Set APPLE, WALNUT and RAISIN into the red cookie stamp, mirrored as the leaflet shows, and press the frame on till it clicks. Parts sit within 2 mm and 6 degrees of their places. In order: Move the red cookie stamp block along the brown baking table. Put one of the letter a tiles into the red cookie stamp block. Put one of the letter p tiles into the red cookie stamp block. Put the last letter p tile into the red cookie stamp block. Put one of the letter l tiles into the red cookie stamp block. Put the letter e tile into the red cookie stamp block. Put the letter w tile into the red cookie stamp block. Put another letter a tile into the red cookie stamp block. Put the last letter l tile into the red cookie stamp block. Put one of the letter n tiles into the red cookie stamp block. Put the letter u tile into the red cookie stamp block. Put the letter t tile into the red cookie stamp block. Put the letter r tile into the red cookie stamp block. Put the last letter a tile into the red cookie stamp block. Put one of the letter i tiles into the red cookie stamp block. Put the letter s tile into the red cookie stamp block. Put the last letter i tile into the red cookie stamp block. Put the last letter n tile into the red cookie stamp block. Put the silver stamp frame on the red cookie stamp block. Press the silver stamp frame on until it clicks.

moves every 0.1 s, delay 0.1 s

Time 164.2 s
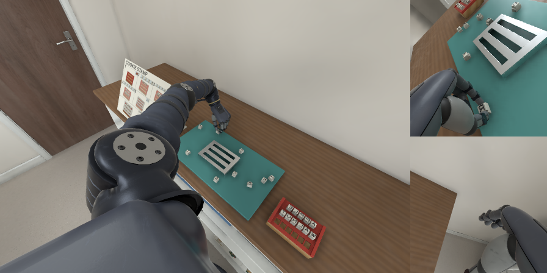C547 R621546250500600500585500552096t515488623i521606624m504606625r487607622l472604602e610530164 L518656411500600500435500576004t515467624i516442625m506456569r490459561l479460555e482577365 E559547

L500479499499499499500
L502479498498497497500t501491498i501507498m500500498r500499498l500500498
L507480494498494497500t501490497i501508497e477489502
L513478487498490499500t501489497i501510497m500500497r500499497e466486500
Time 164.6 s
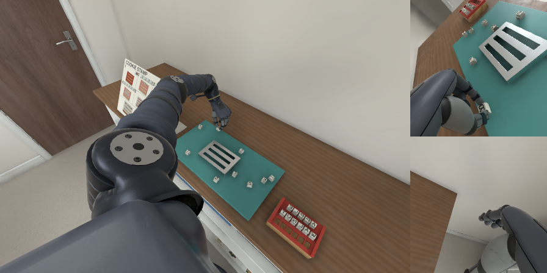C547 R621546250500600500585500552096t515488623i521606624m504606625r487607622l472604602e610530164 L519648410501600499434502575003t515467624i516441625m507456568r490459561l479460555e475571366 E559547

L518476480499486500500t501488496i502511496l500499498e461481499
L523476471500483499500m500500497r500499498e461480498
L528477463500482499500e463481494
L531481456500482499500e471486494
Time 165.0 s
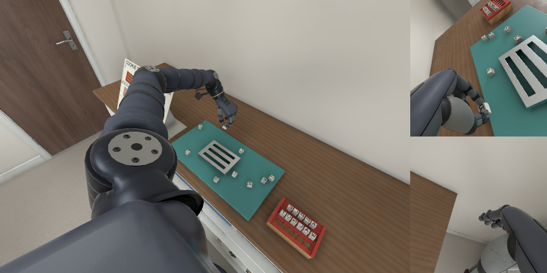C547 R621545250500600500585500552096t515488623i521606624m504606625r487607622l472604602e610530163 L526638401503600498420503560002t515466624i516442625m507456565r490458558l479459552e459563366 E559547

L533485451500482500500m500499499r499499499l500499499e479490495
L533490448499483500500e486492496
L532494447499484499500
L528497448499485499500
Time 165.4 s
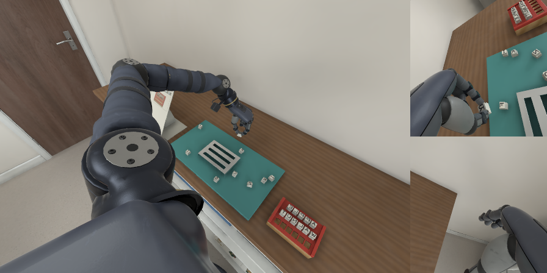C547 R621545250500600500585500552096t515488623i521606624m504606625r487607622l472604602e610530164 L541631381503600499407503536003t515466624i516442625m507455563r490457557l478458551e450558364 E559547

L526499449499486499500
L525502450500487500500
L523504450500488500500
L523505450500488500500
